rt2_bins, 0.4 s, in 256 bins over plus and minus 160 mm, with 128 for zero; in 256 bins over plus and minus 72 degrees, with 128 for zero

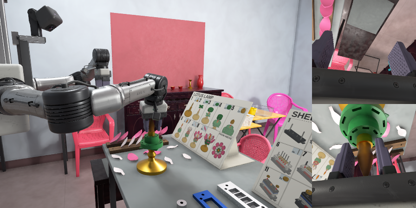R 482 -458 955, 6 21 -98, -95 30 0, 37. L 448 -18 1077, 0 0 -100, 0 100 0, 94. Base. Camera 66 -1083 1178, 56 81 -17, 82 -57 0

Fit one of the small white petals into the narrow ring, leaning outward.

0 128 128 157 128 128 128 155 128 128 128 128 128 128 0 128 128 128
